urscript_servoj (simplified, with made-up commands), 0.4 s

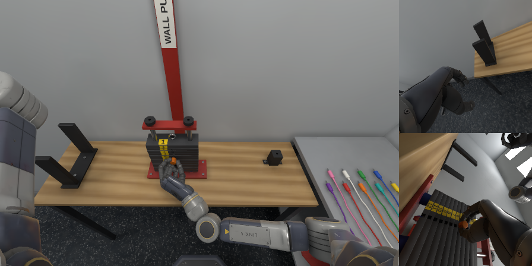R joints 37 31 -120 92 -90 -48 39, 442 94 898, 100 4 3, -5 97 25, 13, tips 14 33 124, 24 61 125, 6 61 125, -10 43 55, -22 42 51. L joints 31 99 96 113 -63 -98 -117, 207 548 977, 0 1 -100, -89 -45 -1, 45, tips 15 -17 125, 23 -77 126, 6 -77 125, -10 -40 66, -21 -39 60. Torso joints 561. Base. Head 0 48. Camera 112 2 1421, 67 0 -74, 0 -100 0
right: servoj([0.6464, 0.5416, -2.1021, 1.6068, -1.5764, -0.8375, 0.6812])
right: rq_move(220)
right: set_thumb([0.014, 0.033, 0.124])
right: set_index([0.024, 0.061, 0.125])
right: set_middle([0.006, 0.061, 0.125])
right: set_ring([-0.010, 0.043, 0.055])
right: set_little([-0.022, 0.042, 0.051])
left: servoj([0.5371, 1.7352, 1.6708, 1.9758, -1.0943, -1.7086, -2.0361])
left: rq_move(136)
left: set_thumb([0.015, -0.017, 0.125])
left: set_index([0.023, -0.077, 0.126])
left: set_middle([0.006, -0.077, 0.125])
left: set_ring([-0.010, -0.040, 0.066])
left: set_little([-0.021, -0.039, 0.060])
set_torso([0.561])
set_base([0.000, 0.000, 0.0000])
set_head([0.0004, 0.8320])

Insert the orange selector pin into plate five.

right: servoj([0.6273, 0.5501, -2.0676, 1.5900, -1.5747, -0.8193, 0.6990])
right: rq_move(254)
right: set_thumb([0.016, 0.051, 0.118])
right: set_index([0.022, 0.050, 0.121])
right: set_middle([0.006, 0.054, 0.122])
right: set_little([-0.021, 0.041, 0.051])
left: servoj([0.5356, 1.7347, 1.6713, 1.9747, -1.0938, -1.7068, -2.0341])
left: set_middle([0.006, -0.076, 0.125])
left: set_ring([-0.010, -0.040, 0.065])
set_base([0.000, 0.000, -0.0001])
set_head([0.0016, 0.8323])
